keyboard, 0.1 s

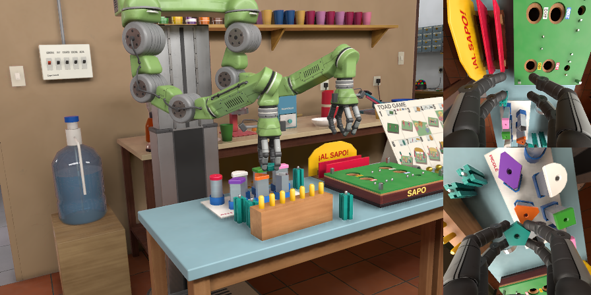R 133 299 1177, 0 100 0, -7 0 100, 21, tips 19 -19 146, 18 18 146, -18 21 146, -18 -21 146. L 420 236 1367, 0 100 0, 40 0 -92, 37, tips 18 27 147, 18 -26 147, -18 -26 146, -18 27 147. Base. Camera 1236, -1 20 98, 100 5 0

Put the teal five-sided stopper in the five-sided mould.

R> d14 f1 w16 q1 x15 thumb 0 -2 1 index 0 3 1 middle 0 2 1 ring 0 -2 1
